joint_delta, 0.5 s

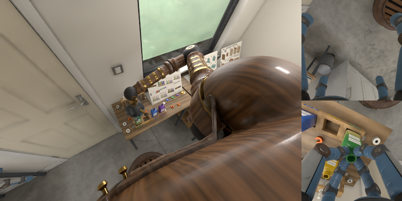R joints 48 83 -118 131 66 -74 24, 459 -155 992, 0 0 -100, 45 89 0, 18, tips 0 -20 179, 19 -1 179, 0 18 179, -19 0 179. L joints -75 -66 102 137 82 -115 117, 366 515 1194, 0 0 -100, 0 -100 0, 195, tips 0 110 179, 110 0 179, 0 -110 179, -110 0 179. Torso joints 500. Base. Head -35 55. Camera 94 -39 1733, 47 -33 -82, -57 -82 0

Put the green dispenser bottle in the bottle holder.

R495484478481478511482486t500507497i489500494m500488493r511500494 B500500500
